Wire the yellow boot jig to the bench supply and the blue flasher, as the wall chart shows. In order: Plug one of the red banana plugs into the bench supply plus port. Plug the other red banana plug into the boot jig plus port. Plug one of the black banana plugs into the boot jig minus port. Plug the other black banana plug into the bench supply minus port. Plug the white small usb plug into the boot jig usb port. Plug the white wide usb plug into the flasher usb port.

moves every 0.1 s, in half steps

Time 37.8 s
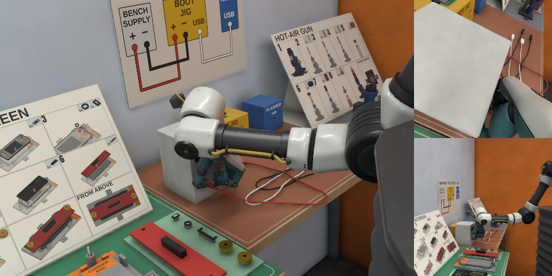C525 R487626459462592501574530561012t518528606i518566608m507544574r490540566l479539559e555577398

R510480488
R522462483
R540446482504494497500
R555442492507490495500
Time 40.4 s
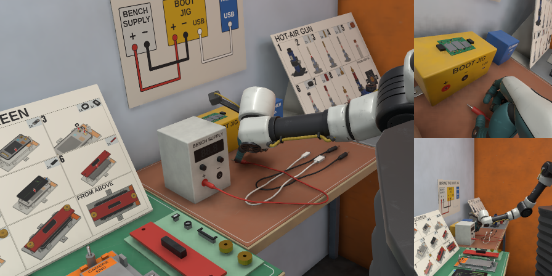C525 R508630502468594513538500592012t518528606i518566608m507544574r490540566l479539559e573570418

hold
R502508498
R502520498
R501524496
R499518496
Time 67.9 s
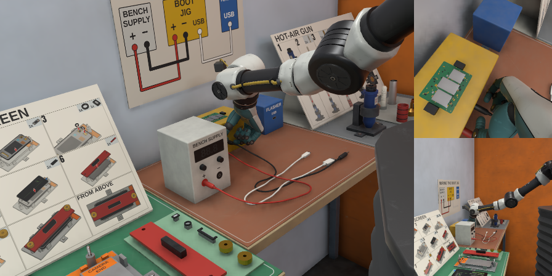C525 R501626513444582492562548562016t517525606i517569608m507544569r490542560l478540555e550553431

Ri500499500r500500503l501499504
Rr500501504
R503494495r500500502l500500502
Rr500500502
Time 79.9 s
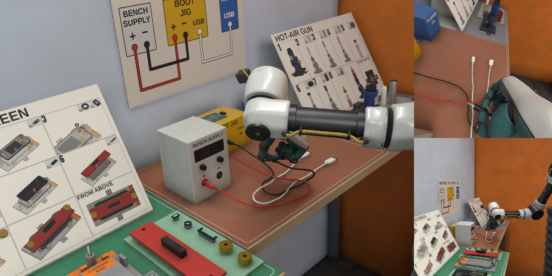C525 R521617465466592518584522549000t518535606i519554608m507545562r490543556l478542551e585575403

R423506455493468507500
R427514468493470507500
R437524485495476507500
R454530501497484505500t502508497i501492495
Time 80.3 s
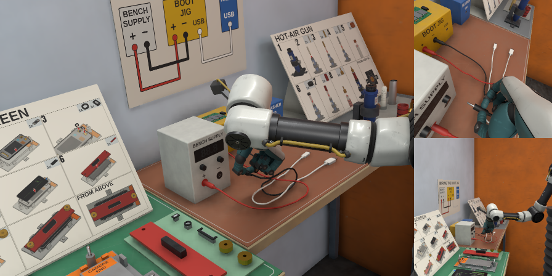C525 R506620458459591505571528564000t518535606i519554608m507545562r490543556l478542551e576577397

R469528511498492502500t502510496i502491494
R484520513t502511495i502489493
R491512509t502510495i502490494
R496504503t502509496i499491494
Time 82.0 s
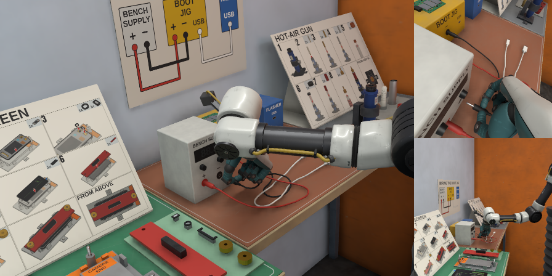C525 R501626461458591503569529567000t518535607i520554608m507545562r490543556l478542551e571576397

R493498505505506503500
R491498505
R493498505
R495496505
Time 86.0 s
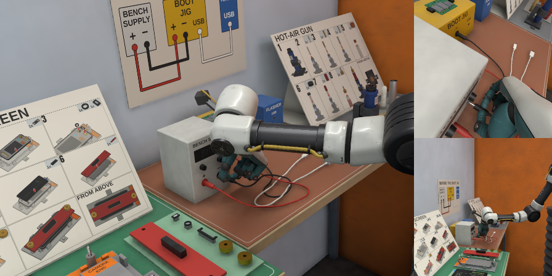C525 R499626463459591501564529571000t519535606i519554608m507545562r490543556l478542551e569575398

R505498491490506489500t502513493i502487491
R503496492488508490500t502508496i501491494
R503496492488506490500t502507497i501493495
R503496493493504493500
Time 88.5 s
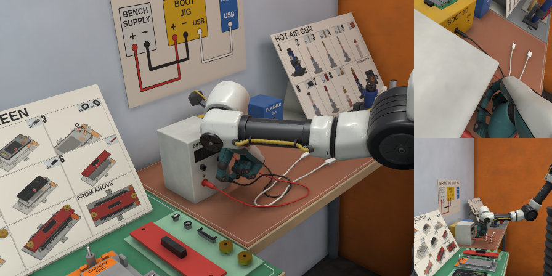C525 R498626464464593496568529568000t519535606i521555609m507545562r490543556l478542551e563573400

R489492508t502515492i502485489
R485492508t502517491i502483487
R485494508t503518489i503481486
R485492510t504519489
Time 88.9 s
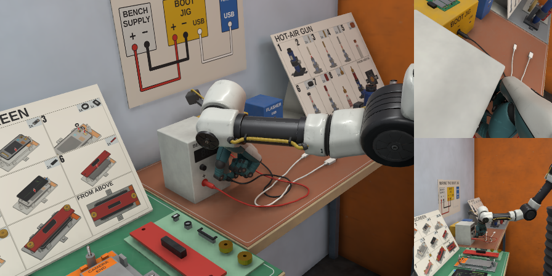C525 R497626465464593496568529568000t518536606i519555608m507545562r490543556l478542551e561572400

R486492512
R484492514
hold
hold
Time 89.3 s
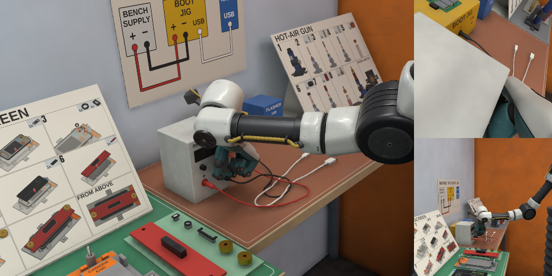C525 R496626466464593496568529568000t518536606i519555609m507545562r490543556l478542551e559571401

R494492503502498502500t502519488
R500494498
R501494496
R503494493
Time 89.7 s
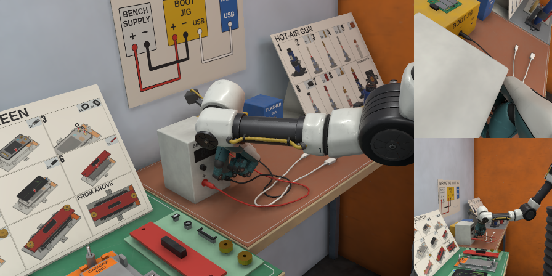C525 R496626466464593496567529568000t518536606i519555609m507545562r490543556l478542551e561572400

hold
hold
R501496496t502515491i503485490
Rt500505497i501494497
R502496498t500499500i500501500
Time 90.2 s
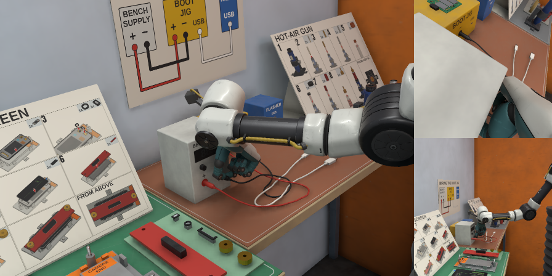C525 R496626466464593496567529568000t518536607i519555609m507545562r490543556l478542551e561572400

R500496498t500496500i500503500
Rt500495501i500505500
Rt500492501i499509499m500499505r500498504l500499503
Rt500497500i499507499m500499506
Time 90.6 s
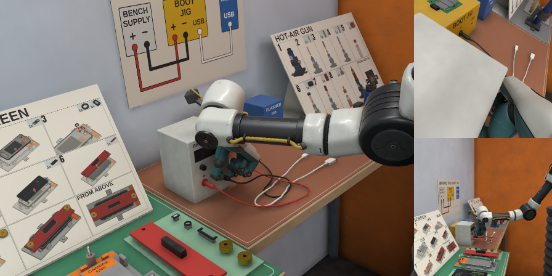C525 R496626466464593496567529568009t518529607i518562609m507544565r490542558l478541552e561572400

Rt499500499i499504499m499501507r500498507l501498506
Ri500500499m499500506r500500504l500499503
R505488493i500499500m500500505r500500502
R514472486m500499504r500500502l500500502
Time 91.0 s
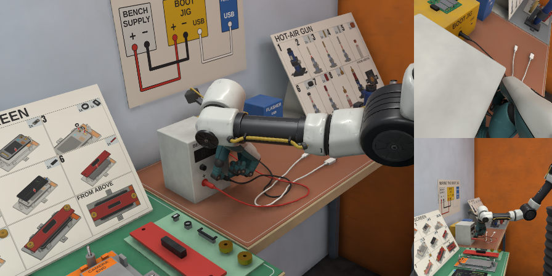C525 R496625465464593496567529568008t517530606i518564608m506544572r490541562l478540556e561572400

R528456482500504498500m500500502
R543446488501512496500r500500502
R555452502501522494500m500500501r500500502l501500502
R562468523503530492500
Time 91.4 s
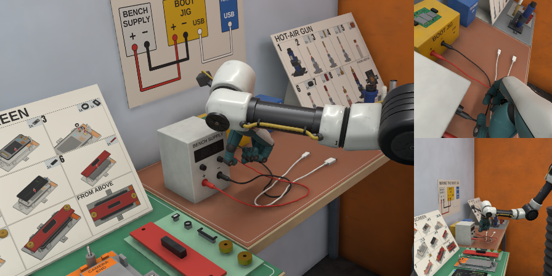C525 R506616465466594501575526561008t517530606i518564608m506544574r490541565l479539558e568573402

R563484541502534488500
R562492550502536488500r500499501
R560496552500536488500
R560498552500536488500
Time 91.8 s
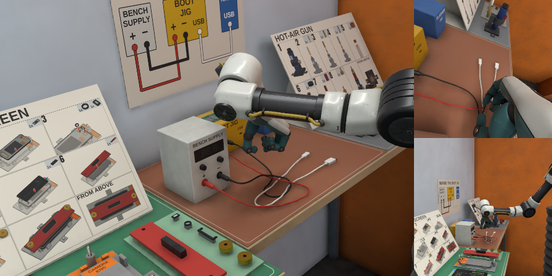C525 R519615476476597509590519540008t517530606i518564608m506543574r490540566l479539559e570569409

R562496554500538486500
R560496552498536488500
R560498552498536488500
R560498554498536488500
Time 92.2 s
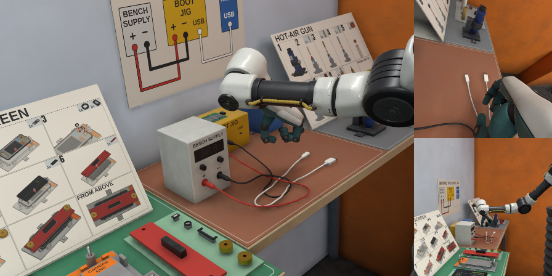C525 R532616487487598513598511515008t517530606i518564608m506543574r490540566l479539559e567563416

R549498541499530490500
R525496519
hold
hold
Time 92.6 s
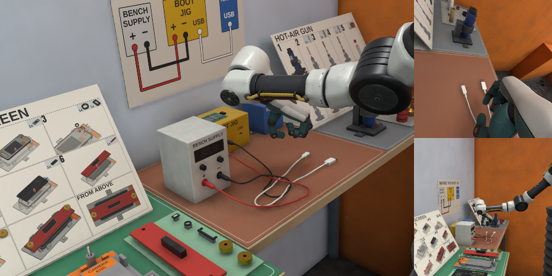C525 R536616492492599513600508505008t517530606i518564608m506543574r490540566l479539559e564559419

hold
hold
hold
R506496497 B500500501
R512496496500502500500 B501499503
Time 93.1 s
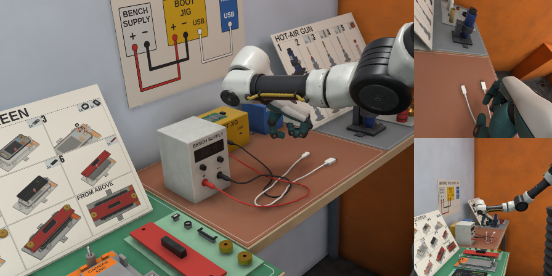C525 R536616492492599513600508505008t517530606i518564608m506543574r490540566l479539559e564559419

R524496497500504500500 B503498506
R532496495500504500500 B504497510
R540498494500506500500 B505496513
R547496493500508500500 B506495516
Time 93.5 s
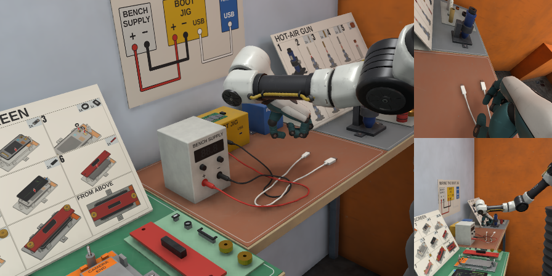C525 R537616492492599513600508505008t517530606i518564608m506543574r490540566l479539559e567560422

R556496494500508500500 B506495517
R562496493500508500500 B507494519
R565496490500508500500 B508494520
R563496491500508500500 B508494520
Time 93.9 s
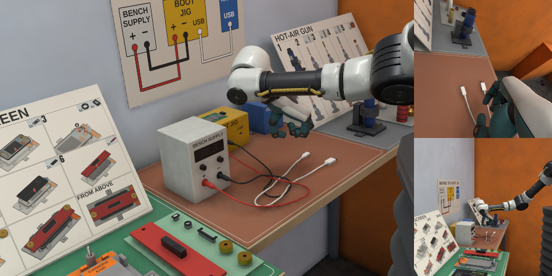C525 R537616492492599514600508504008t517530606i518564608m506543574r490540566l479539559e574559429

R563496491498508500500 B507494521
R561494491498508500500 B507494520
R557494492500508500500 B507495518
R551496492500508498500 B506495516
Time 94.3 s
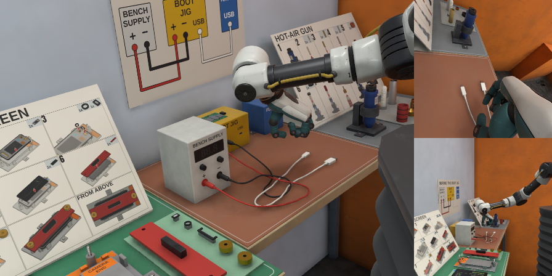C525 R537616492492599514600508505008t517530606i518564608m506543574r490540566l479539559e581551439

R544496494498506498500 B505496514
R534496495498504500500 B504497511
R523494495500504500500 B503498507
R514494496 B502499504
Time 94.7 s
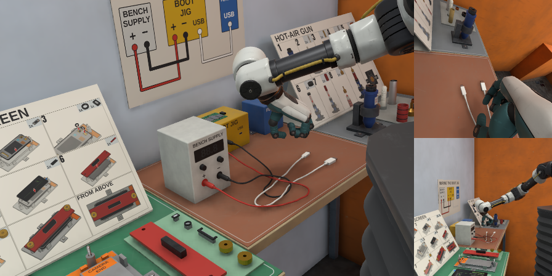C525 R537616492492599513600507505008t517530606i518564608m506543574r490540566l479539559e582542445

hold
hold
R516504516499512496500
R531516532497522494500
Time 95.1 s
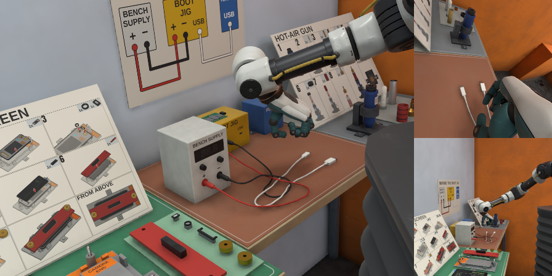C525 R538616493494599514600506502008t517530606i518564608m506543574r490540566l479539559e581543445

R535526531495526493500
R526528525497522492500
R521530517497520494500
R518532514499516494500
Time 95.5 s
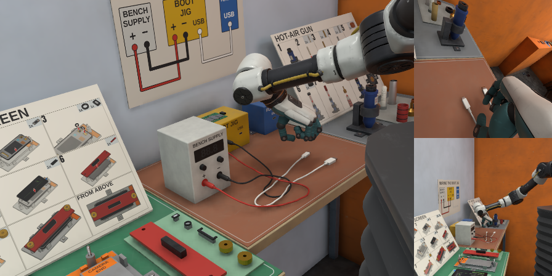C525 R544622499500599510599501485008t517530606i518564608m506543574r490540566l479539559e572551441

R518534512499510496500
R513536508
R508522503
hold
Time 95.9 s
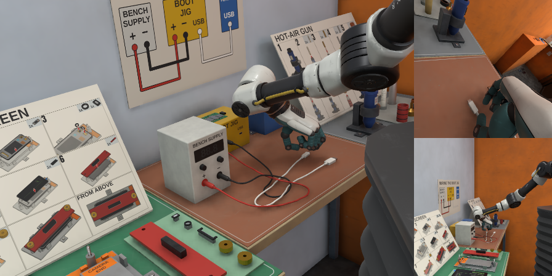C525 R547630502502600509598500480008t517530606i518564608m506543574r490540566l479539559e563555437

hold
hold
hold
hold
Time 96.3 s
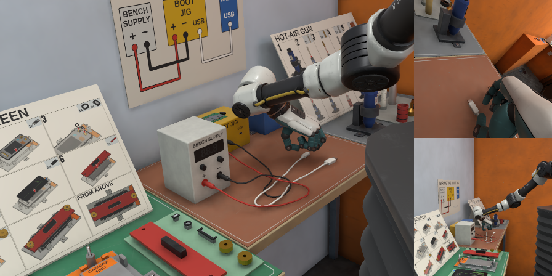C525 R547630502502599510598500480008t517530606i518564608m506543574r490540566l479539559e563555437

R499494494
hold
hold
hold
R499506494
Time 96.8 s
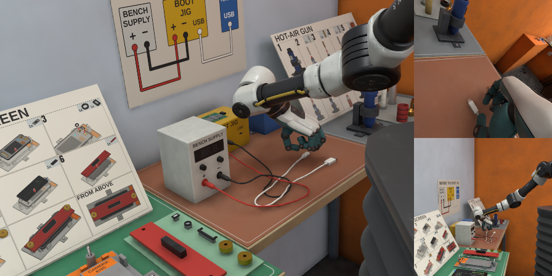C525 R547630501502599510598500480008t517530606i518564608m506543574r490540566l479539559e563555437

R497518494
R497522494
R499516496
R501512496
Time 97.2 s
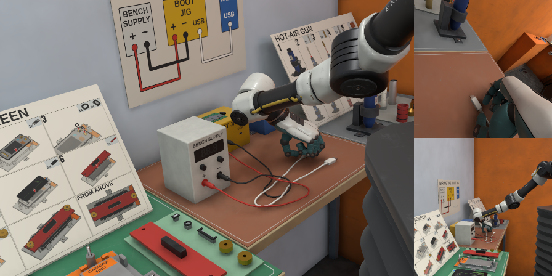C525 R547634501502599510598500480008t517530606i518564608m506543574r490540566l479539559e557557435

R501506496
hold
R501498494
Rt501500500
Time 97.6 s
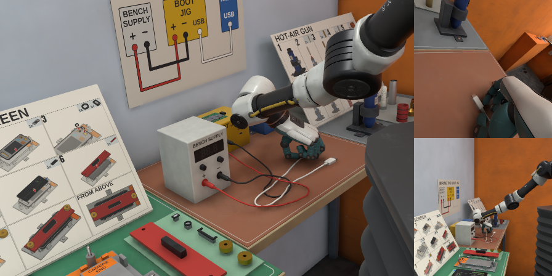C525 R547636501502599510598500480008t517530606i518564608m506543574r490540566l479539559e555557434

hold
hold
Rt500505500i500495500
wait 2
Ri501495500
hold
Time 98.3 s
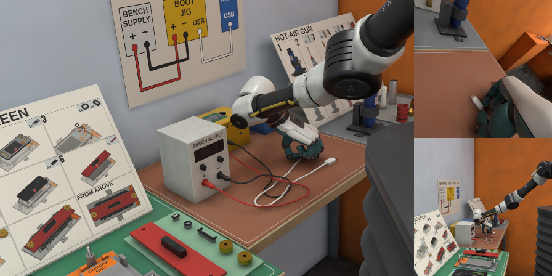C525 R547636501502599510598500480001t518535606i518559608m506543574r490540566l479539559e555557434

Rt500497500i500498500
Rt501504497i501495497m500500499r500500499l500500499
Rt502512493i502489493m500500497r500500497l500500497
Rt502518490i503485490
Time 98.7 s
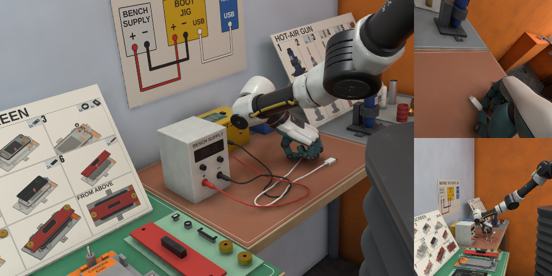C525 R547636501502599510598500480000t518535605i519557607m506544573r490540565l479539558e555557434

Rm500500497r500500497
Rt501514492i503486492m500500497r500500497l501501498
Rt501510495i502490495m500500497l501501498
Rt500507497i501493497m500500497r500500497l501501498
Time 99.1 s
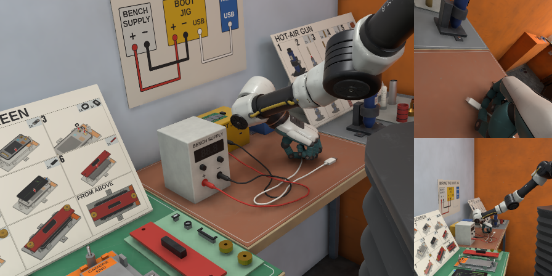C525 R547636501502599510598500480000t518538604i519554606m506544570r490540562l479540556e555557434

Rt501510495i502490495m500500497r500500497l500500498
Rt501512494i502488494m500500497l500500498
Rt501514492i503486492m500500497r500501497l500500498
Rt501515491i503486491m500500497l500501498
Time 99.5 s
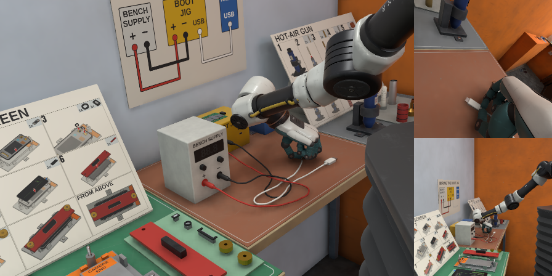C525 R547636501502599510598500480000t518538605i520553607m506544566r490540559l479540553e555557434

hold
Ri503486491m500501498r500501499
Rt501514492l500501499
Ri503487492m500501499r499501499
R501496494r499501499
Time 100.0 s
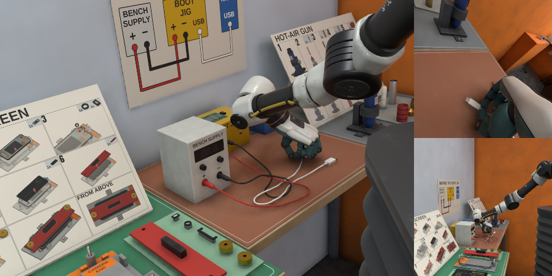C525 R547636501502599510598500480000t518538605i519553607m506545563r490541556l478542551e555557434

R501490496r499502499
R501484496
R501474496t501512493i502488493
R501468496t501507496i502492495
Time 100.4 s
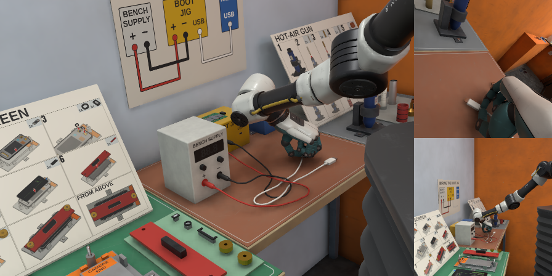C525 R547634501502599510598500480000t518539605i519554608m507545563r490543556l478542551e559557435

R501460496t500506497i501493496
R501456496500502502500
R502450498
R502450498500500500500t501508496i502491495
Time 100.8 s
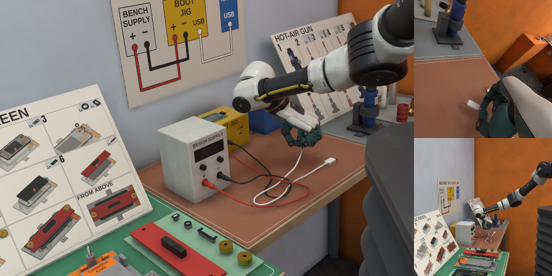C525 R547627501502599511598500480000t517539606i519553608m507545563r490543556l478542551e568553439

R501466496t501509495i502490494
Rt501508496i502491494
Rt501506497i501493495
hold
